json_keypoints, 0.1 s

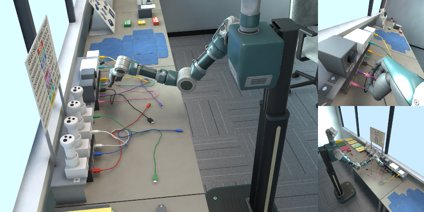R 653 -407 122, 40 -2 -92, -4 -100 0, 0, tips 19 35 106, 19 55 108, 7 45 63, -10 43 55, -22 42 51. Base. Camera 497 1341 1168, -5 -82 -57, -99 9 -5
{"arm": {"points": [604.8, -404.5, 231.5, 653.2, -396.8, 121.5, 652.3, -416.9, 121.5], "thumb": [18.9, 35.2, 105.9], "index": [19.3, 55.2, 108.1], "middle": [6.6, 45.4, 62.6], "ring": [-10.3, 43.5, 55.2], "little": [-22.1, 42.4, 50.5]}, "base": [0.0, 0.0, 0.000]}

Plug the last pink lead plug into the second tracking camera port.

{"arm": {"points": [605.0, -404.8, 231.5, 653.4, -397.2, 121.5, 652.6, -417.1, 121.6], "thumb": [19.9, 43.3, 101.9], "index": [20.7, 47.1, 103.0], "middle": [6.6, 45.4, 61.7], "ring": [-10.6, 43.1, 55.7], "little": [-21.7, 42.5, 50.7]}}
